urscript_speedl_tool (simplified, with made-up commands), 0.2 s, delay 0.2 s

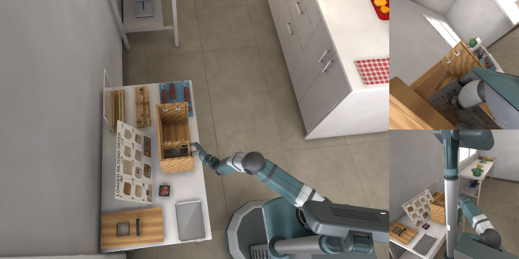R -51 1489 522, -100 7 -4, -4 1 100, 0, tips 16 41 125, 22 54 125, 4 54 125. Base. Camera 2426, 1 92 40, 100 -1 0

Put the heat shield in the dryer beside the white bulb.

speedl(in_tool([-0.001, -0.002, 0.001, 0.00, 0.00, 0.00]), a=5)
rq_move(255)
set_thumb([0.006, 0.001, 0.003])
set_index([0.000, -0.009, -0.003])
set_middle([0.000, 0.000, 0.000])
set_base([0.080, 0.000, 0.00])
